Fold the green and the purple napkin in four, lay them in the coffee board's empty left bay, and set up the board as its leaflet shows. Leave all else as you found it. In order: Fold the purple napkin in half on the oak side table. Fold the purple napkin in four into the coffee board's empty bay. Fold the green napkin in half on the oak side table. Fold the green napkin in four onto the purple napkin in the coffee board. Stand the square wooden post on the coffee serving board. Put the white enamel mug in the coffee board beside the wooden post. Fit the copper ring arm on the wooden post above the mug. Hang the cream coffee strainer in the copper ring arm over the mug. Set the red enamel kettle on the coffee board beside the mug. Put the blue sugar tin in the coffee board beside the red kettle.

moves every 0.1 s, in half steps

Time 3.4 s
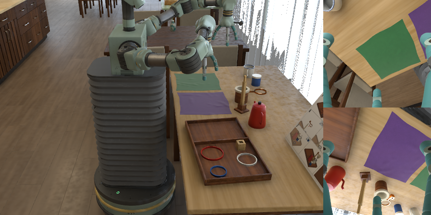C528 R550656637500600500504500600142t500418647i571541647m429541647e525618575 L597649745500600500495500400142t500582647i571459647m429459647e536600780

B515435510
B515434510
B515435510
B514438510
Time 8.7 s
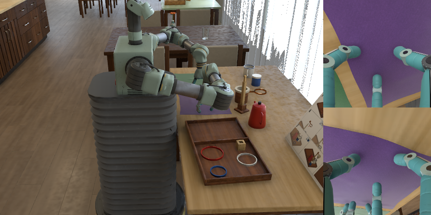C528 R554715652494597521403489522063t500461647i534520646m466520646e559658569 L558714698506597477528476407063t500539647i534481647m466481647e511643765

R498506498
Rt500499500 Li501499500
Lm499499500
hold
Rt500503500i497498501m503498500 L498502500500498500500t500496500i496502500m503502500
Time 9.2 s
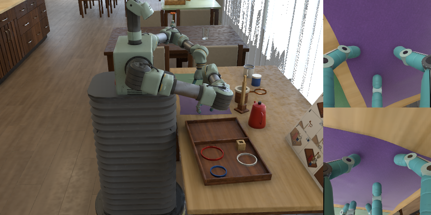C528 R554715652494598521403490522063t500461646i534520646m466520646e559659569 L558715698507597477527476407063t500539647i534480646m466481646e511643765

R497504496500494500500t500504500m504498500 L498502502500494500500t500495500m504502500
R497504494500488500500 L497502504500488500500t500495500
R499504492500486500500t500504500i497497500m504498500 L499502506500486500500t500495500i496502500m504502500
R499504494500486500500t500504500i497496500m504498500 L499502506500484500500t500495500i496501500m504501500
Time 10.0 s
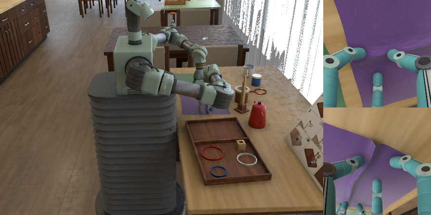C528 R554715650492598520401490508046t500468646i526516646m474515646e559657568 L558715699510597479541477412045t500528647i527486647m471485646e509644765

R497504494500478502500t500504500i497497500m504498500 L497502504500478500500t500495500i495501500m505501500
R497504494500476502500i497498501m504498501 L496504503500474500500t500495500i495502500m505501500
R497504494500472502500t500503501i497498501m504498501 L496502503500472498500t500495500i495502500m505501500
R495504493500472502500t500503501i497498501m504497500 L497502504500472498500t500495500i495501500m504501500
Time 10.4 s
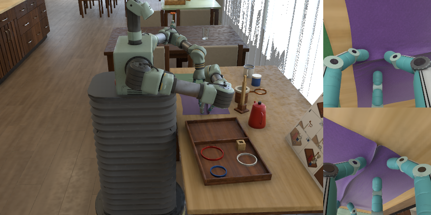C528 R554715649489598519401490494037t500472646i522514646m478513647e560655568 L558715700512597480553477418034t500521647i522489647m475487646e508644766

R497504494500480502500t500503500i497497500m505497499 L497502504500480498500t500495500i495501500m504501500
Rt500504500i497496500m505497499 Lt500495500i495501500m504501501
R499504494500496502500t500504500i496496500m505497500 L496502501500496500500t500495500i496502500
L496502501t500495500i496502500m504501501
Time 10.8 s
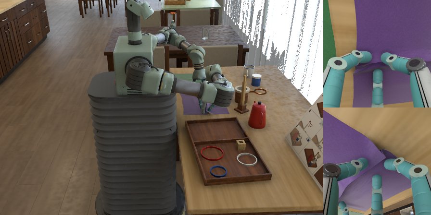C528 R554715649487598518402490485027t500476646i518511646m483510646e560654568 L558715701514597481559476423023t500515647i517491646m478489646e507645766

R499504494t500503501i496497500m504498500 L496502503t500495500i496502500m504501500
R499504494t500503501i496497500m505497500 Lt500495500i496502500m504501500
R499504494t500504501i496497500 L497502504t500495500i496502500m505500500
Rt500504500i496497500m505497500 Lt500495500i496501501m504500501
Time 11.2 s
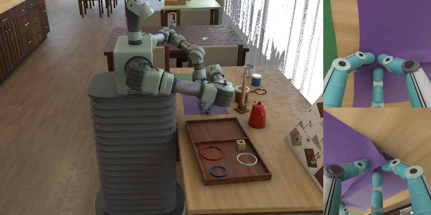C528 R555715649487598518402490485017t500480646i514508647m488507647e560654568 L557716701514597481560476423013t500509647i512494646m482492646e507645767

R497504494t500504500i496497500m505497500 Lt500495500i496501501m504500501
Rt500504500i496497500m505497500 Lt500495500i496501501m504500501
Rt500504501i496497500m505497500 Lt500494500i495502500m505501501
Rt500504501i496497500m505497500 L498502500i495502499m505501500
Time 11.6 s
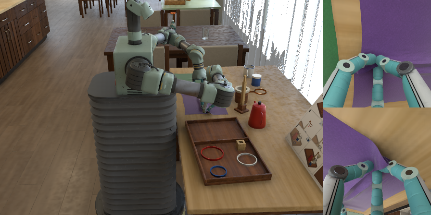C528 R555716648487598518402490485006t500486646i509505647m493504647e560654567 L557716701514597481560476423004t500505648i509496647m486493647e506645767

Rt500504500i496497500m505497499 Lt500495499i494503499m505501500
R494502497t500505500i495497500m506496499 L498500500i494503499m506502499
R495490495t500505500i494497500 L498488502i493504499m507502499
R493474493t500501500i494497499 L497474504i493504498m507503499
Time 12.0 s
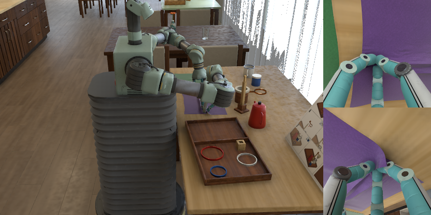C528 R555715648487598517402490485002t500487648i507504648m495503649e560654567 L557715701514597481560476423002t500505649i508495649m488494648e506644767

R495462491t500505498i494497497m507496497 L497460506m507503499
R495456491t500510495i487493492m514492492 L497456506t500492496i491506495m508503496
R497468494t500512495i487493492m515492491 L497466504t500487493i484509490m514507492
R497482494t500511495m514492491 Lt500482489i479513485m520510487
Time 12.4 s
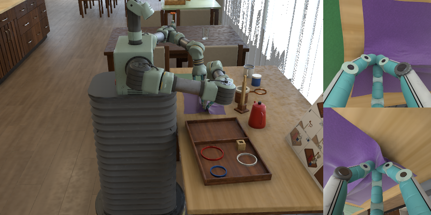C528 R555709647487598518402489485001t500487648i506503648m495502649e560650566 L557709702515597481560476423002t500505649i506496649m488495649e505642768

Rt500512494i486492491m516491490 Lt500481489i478513484m521511486
Rt500513494i484491490m517490489 Li479513485
Rt500515492i483490488m519489487
Rt500516492i481489487m520488486
Rt500517491i480488486m522488484
hold
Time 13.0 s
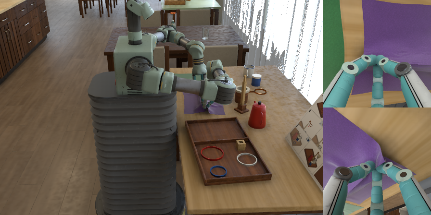C528 R555709647487598518402489485000t500488648i506503648m495503649e560650566 L557708702514597481560476423000t500505649i505496649m488495648e505642768

R498492498496500497500 L498490500502500502500
R494458499483504492500 L496458497511504512500e530474490
R487418504466506485500 L495418495519506523500
R481390508454508482500 L491390495526510530500
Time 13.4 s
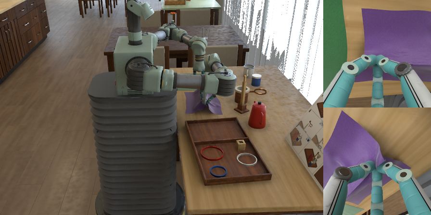C528 R554701647492600506401493488000t500488648i506503648m495503649e562643571 L557701702506599487559486421000t500505649i505496649m488494648e509638766

R471384508452506481500 L480382495526510534500
R449394507461504491500 L456390496522510533500
R425406504472502500500 L430402499518506533500
R403422503484500512500 L403420501512504530500
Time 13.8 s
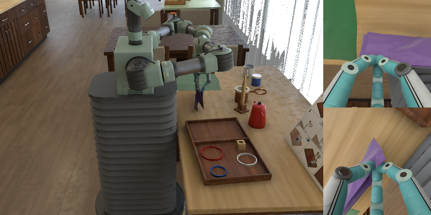C528 R545683648498599484400496492000t500488648i506503648m495503649e561622587 L548683702487599499556507417000t500504649i505496649m488494648e517627761

R397442500491500519500e493488533 L397440502506502527500
R430486499498500528500e502530512 L427486502504500531500
R476530499500500532500e509560493 L474530501502500533500
R525564495502500533500 L524564499502500533500
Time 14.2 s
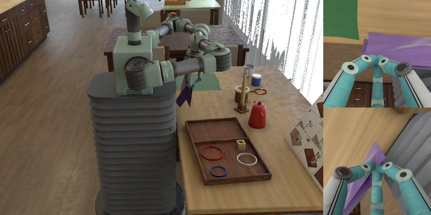C528 R534681649483597482402481492000t500488648i506503648m495502649e560623591 L537681703470595501553518417000t500504649i505496649m488494648e517625761

R555576493502500527500 L555574497501500526500
R570576491502500518500 L569574495502500518500
R574572492502500512500 L571570495502500512500
R576570492501500510500 L573568498501500508500
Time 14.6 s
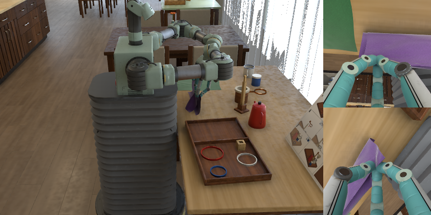C528 R546694648472594482405470491000t500488648i506503648m495502649e561632588 L549694702458591501551524417000t500504649i505496649m488494648e526631755

R576568492501500508500 L575568498501500508500
R578570492501500508500 L579568498501500508500
R580570491501500508500 L579568497501502508500
R580570491501500508500 L579568497501502506500
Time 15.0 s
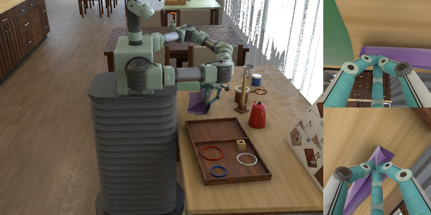C528 R560705648466592482407464492000t500488648i506503648m495502649e561638590 L563706702453588501549527417000t500504649i505496649m488494648e536636746

R576564492501500506500 L573562498501500506500
R551546493501500504500 L549544498
R525524493 L524522501
hold
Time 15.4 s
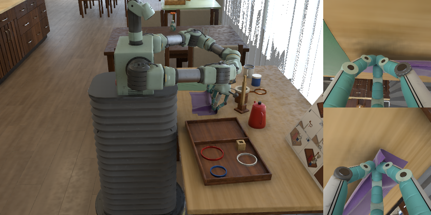C528 R568712648463591483408461492000t500488648i506503648m495502649e560642595 L571713702451587501549528418000t500504649i505496649m488494648e543640738

hold
hold
hold
hold
hold
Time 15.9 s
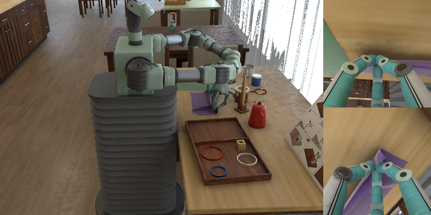C528 R568712648463591483408462492000t500488648i506503648m495502649e560642595 L571713702451587501549528417000t500504649i505496649m488494648e543640738

R499502494502500498500 L500498500502502498500
R505504495503502490500t500512493i485492489m516491488 L506498501502502488500t500488492i485510488m516508489
R515506492507504481500t500495497i504502496m496502496 L514498500501500476500t500511499i504499496m500499496
R521506491510504473500t500478499i523514499m478513499 L520500499499500464500t500529499i524487499m483489498
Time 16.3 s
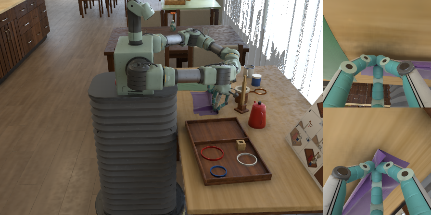C528 R570713647469594485406468492003t500486646i507503646m494502647e560642593 L573714702459591501551524417004t500508647i507496646m488495646e542640739

R525506491512504467500i528517499m475515499 L522500499498500457500t500530500i528485499m478485499
R525504495514504468500t500477501i525515501m473517500 L523500495498500455500t500521499i526485501m478486501
R525504495514504468500t500488500m484510500 L523500497498500455500t500513499
R527504496514502468500 L525502497498500455500i506497500m495497500
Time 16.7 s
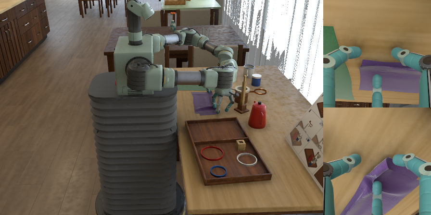C528 R575714647488599494401487492061t500461647i533519647m467519647e561642585 L578715702484599501555509417061t500537647i534480647m466480646e536641746

R525500495514502468500t500498500 L523496497497500459500
R516480498511500477500 L515470496498500471500
R504456499 L506442497498504486500
R491438505503496492500e501472492 L501428496498528500500
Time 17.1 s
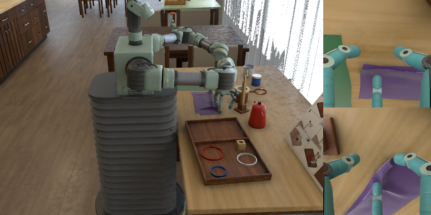C528 R579711647500600500400500492064t500460647i534520647m466520647e562641579 L581709701500600500555500416064t500540647i535480647m465480646e532640750

R474434515503494490500e502466502 L499432492494556511500
R454446530504490486500e500476512 L499446480492578515500
R436464544504488482500e499482526 L498460467490586517500e519478478
R424476554504486482500 L498470455488586517500e536476460
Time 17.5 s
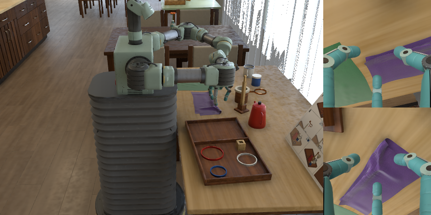C528 R571702653509600503401509486064t500460647i534520647m466520647e562636580 L581700698491600497513498401064t500540647i535480647m465480646e534633748

R420480558504486482500 L497478447486586516500
R418480558504488482500 L498480441482586514500
R418482556504488482500 L496484437480586513500
R418482556504488482500 L496486437476586513500
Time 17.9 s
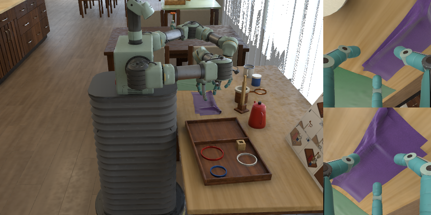C528 R557699663519598506404520479064t500460647i534520647m466520647e561633590 L581698688479598494463486408064t500540647i535480647m465480646e541629740

R420480558502486482500 L497486435474586513500
R420482558502486482500 L496486437472584512500
R424484556502488482500 L494488439470584510500
R449494546502490482500 L487492446466582510500
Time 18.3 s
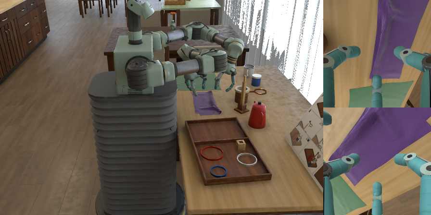C528 R544697673529595510409531472064t500460647i534520647m466520647e558629604 L580696677468594491425469442064t500540647i535480647m465480646e547628731

R484504532502490484500 L478498455466578510500
R516514514 L464510471475556507500
R536518505 L451520487485534504500
R543520498 L442526498
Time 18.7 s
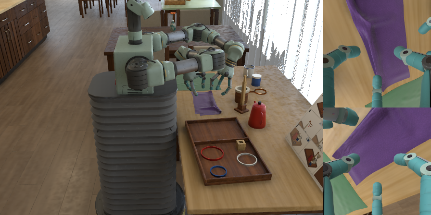C528 R547699677534593512412536469064t500460647i534520647m466520647e556629608 L574698672461592489412460473064t500540647i535480647m465480646e549630728

R543520496 L441526502
R529512496 L458516500
L476506499
R502500498
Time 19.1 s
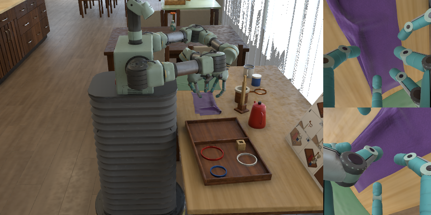C528 R552702676534593512412536469064t500460647i534520647m466520647e557632606 L567701673461592489412460474064t500540647i535480647m465480646e547632733

hold
R498498498 L498498498
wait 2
R496496497
R495494495 L499498496
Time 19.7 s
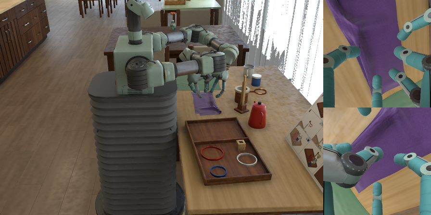C528 R552702676534593512412536469064t500460647i534520647m466520647e557632606 L567701673461591489412460474064t500540647i535480647m465480646e546632733

hold
hold
hold
R500518502500498500500 L492518501500496498500
R501540504 L485540504501494496500
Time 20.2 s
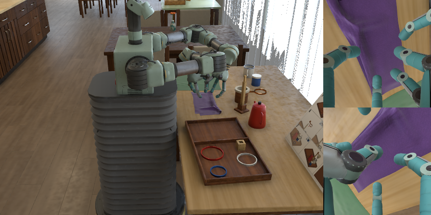C528 R551702676534593512412536469064t500460647i534520647m466520647e557632606 L567702672461592489412460474064t500540647i535480647m465480646e547633733

R501556506500498502500 L481556508501492496500
R501558506500498502500 L483556508501492496500
R500548502 L487546504
R498534500 L492532501500496498500
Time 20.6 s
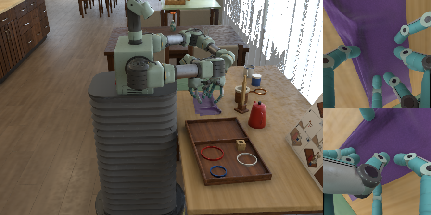C528 R552712677532594512412535468064t500460647i534520647m466520647e557639607 L565712674464592487413461470064t500540647i535480647m465480646e545639735

R498516498 L496516497
hold
R498500498 L498500498
hold
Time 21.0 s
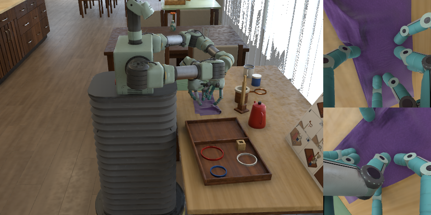C528 R552714677533594512412535468064t500460647i535520647m466519647e556641607 L565714674465593487413462469063t500540647i534481647m465481646e544641735

Rm499501500 Li501499500
hold
R498500498t500505500i496498500m504498500 Lt500495500i496501500m504501500
R496502497500494500500 L500502500500494500500i496502500m504502500
R494504497500488500500t500506500i496498500 L502502500500488500500t500494500i496502500m504502500
R492504497500484500500t500506500i496498500m504498500 L504502501500486500500t500494499i496502500m504502500
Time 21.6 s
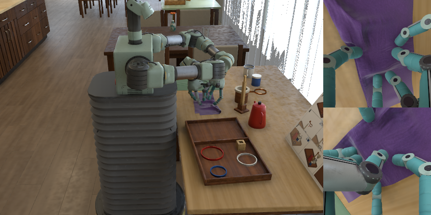C528 R552714677532594513413535465056t500465647i532518646m469517646e557641606 L565714674465593486414462466056t500535647i531483646m468483646e544641736

R492502497500486500500t500506500i496498500m505498500 L502502498500486502500t500494500i496501501m504501501
R494502497500486500500t500506499i496499500 L502502498500486502500t500495500i496501501m504501501
R494502497500486500500t500506500i496499501m504499501 L502502498500484500500t500496500i496501500m504501500
R494502497500482500500t500505500i496499501m504499501 L502502500500482500500t500495500i495501500m505501500
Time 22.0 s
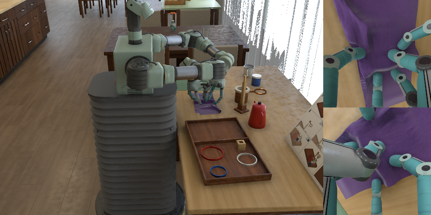C528 R551715677531594516416534458044t500472646i528515646m473514646e557641605 L566715674466592483417462459045t500529647i527486647m471485647e543642737

R494502497500480500500t500504500i496499500m504499500 L502502500500480500500t500495500i495501500m505501500
R495502495500478500500t500505500i495499500m505499500 L502502500500478500500t500495500i495501500
R495502495500476500500t500505500i495499500m505499500 L502502500500476500500t500495500i495501500m504501500
R495502495500472498500t500505500 L500502500500474500500t500495500i496501500m504501500
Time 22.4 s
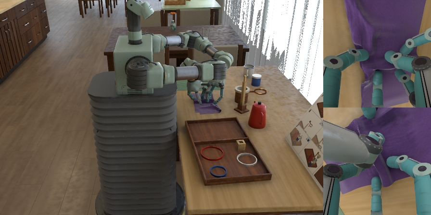C528 R550715677529594519422534447033t500478647i524512646m478511646e558641603 L567715674469593479423462449034t500523647i522489646m475487646e541643739

R495502495500472498500t500505500i496499500m504499500 L500502500500472500500t500495500i496501500
R497502496500480500500t500505500i496499501m504499501 L500502500500480500500t500495500i496501501m504501501
R497502496t500505500m504499501 L502502500t500495500i496500501
R497502496t500505500i496499501m504499501 L502502500t500495500i496500501m503501501
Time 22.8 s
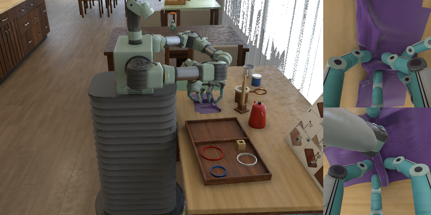C528 R549715677526594523430535438022t500484647i520510646m483508646e558641601 L567715674471593475430462439024t500516647i518492646m479490646e540644741

R495502495t500505500i495499500m505499500 L502502500t500495500i495501500m504501500
Rt500505500i495499500m505499500 L502502500t500495500i495501500m505501500
R495502495t500505500i495499500m505499500 L502502502t500495500i495501500m505500500
Rt500505500i496499500m505499500 Lt500495500i495501500m505500500
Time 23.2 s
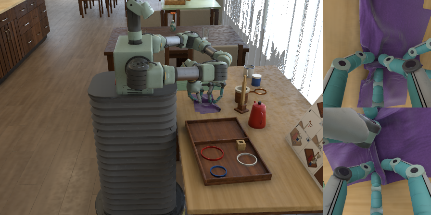C528 R549715677526594523430535438011t500489647i515507646m488505646e558641601 L568715675471592475430462439014t500511647i513494646m482492646e540644741

R495502495t500505500i495499500m505499500 L500502500t500495500i495501500m505500500
Rt500506499i495499500m505499500 L500502500t500495500i495501500m505500500
Rt500506499m505499500 Lt500494500i495501500m505500500
Rt500506499i494499500m505499500 Lt500494499i495501500m505500500
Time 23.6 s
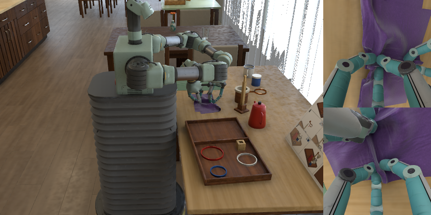C528 R548715676526594523430535438004t500493647i514505647m492503647e559641600 L568715675471592475430462439007t500507648i510496647m484494647e540644741

Rt500506499i498502500m506498500 Lt500493499i494501500m506500500
Rt500502499 Lt500498499i498499500m506501500
R496500497m507497499 L500500498t500497498i497500499m503499499
R497488496t500507496i492498497m506497496 L502488500t500491495i490504495m509502496
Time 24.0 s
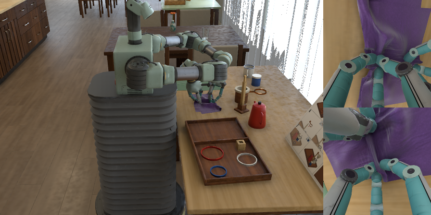C528 R548715676526594523430535438003t500493649i514506647m494502648e559641601 L568715675471592475430462439004t500506648i509497648m486495647e540644741

R495474493t500513494i486494494m512494492 L502472500t500485492i484508491m515506492
R493460495t500518491i482491490m518491487 L504458501t500482490i480510487m519509489
R490456497t500518490i481491489m519490486 L502454498
R490466499 L502464498
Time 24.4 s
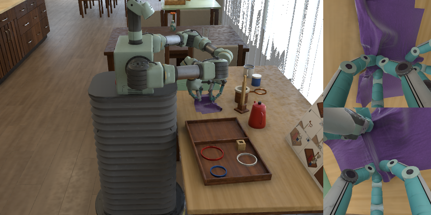C528 R548710676526594523430535438001t500494648i512506647m494503648e559637600 L568711675471592475430462439001t500504648i506496647m487494647e540642742

hold
hold
hold
hold
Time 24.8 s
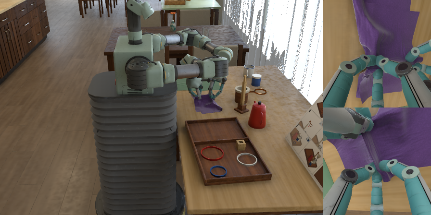C528 R548708676526594523430535438001t500494648i512505647m494503647e559636600 L568709675471592475430462439001t500504648i506496647m487494647e539641742

R495456495500496500500 L500454498500498498500
R495414489502492500500 L499412496503492496500
R498380473504478497500 L495376491507478491500
R496372455507464495500 L492370487512462487500
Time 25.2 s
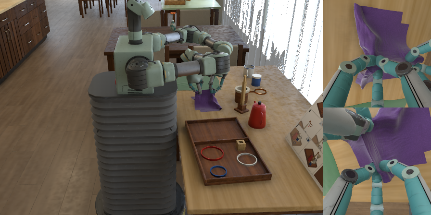C528 R548698675526593525433536435001t500494648i512506647m494503647e560628597 L568698675474593475433464436001t500504648i506495647m487494647e539635743

R498370439509448493500 L491368481518448484500
R502372428511438491500 L489370476522438483500
R505378418511432491500 L486374468524432483500
R507386406507428491500 L484382455520428485500
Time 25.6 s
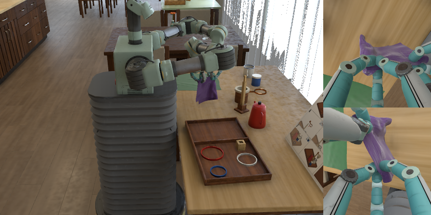C528 R549676664520590538460543419001t500494648i512506647m494503647e560615575 L567676672490598480456478413001t500504648i506495647m487494647e537622744

R507404390499428490500 L478402437512426483500
R509426376492428485500 L475424418502426482500
R508454364487432480500 L473452402493430479500
R507476358483436476500 L472474389485434474500
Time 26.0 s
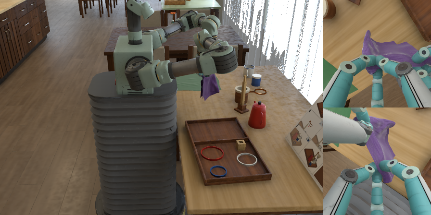C528 R551662644510590543502543410001t500494648i512506647m494503647e555608549 L564662659508598484495484401001t500504648i506495647m487494647e542613735

R506492353482440471500 L472488381482438469500
R506498353480442469500 L470496377482440467500
R508500354482442467500 L468498375484442466500
R509502356484442466500 L471500373488442466500
